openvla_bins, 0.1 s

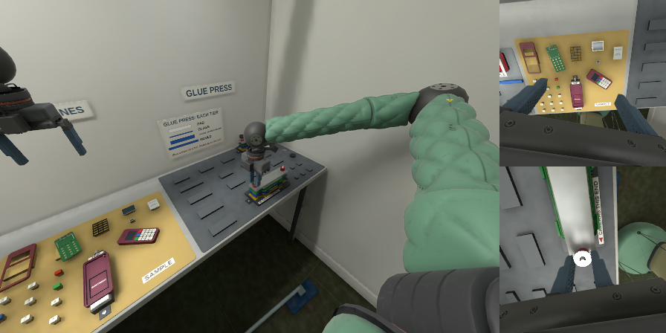R 21 61 687, -1 81 58, 69 43 -59, 27. L -511 -31 431, 0 81 58, 92 -22 31, 110. Base. Camera 551, 0 -81 -59

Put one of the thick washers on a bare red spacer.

128 128 128 128 128 128 90 128 128 128 128 128 128 255 128 128 128
